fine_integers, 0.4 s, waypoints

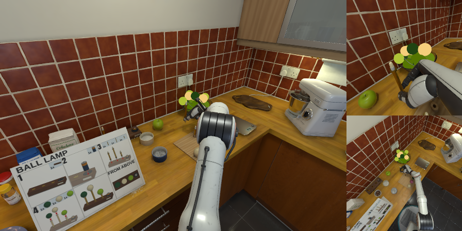R 638 -592 1032, 64 35 -69, 48 -88 0, 0, tips 21 51 176, 25 78 178, 9 64 89, -14 60 80, -31 59 73. Base. Head -42 32. Camera 8 93 1631, 63 -57 -53, -67 -74 0
63776,-59185,103178,-26363,-6786,-11307,0,2092,5126,17593,2454,7800,17808,907,6414,8869,-1434,5983,8011,-3109,5948,7258,0,0,0,-7318,5600

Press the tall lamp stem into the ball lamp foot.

69389,-51221,104553,-25689,-7853,-11021,0,2441,6926,16994,2666,6022,17095,905,6344,8886,-1447,6090,7964,-3040,5872,7277,-21,-38,3,-7315,5599
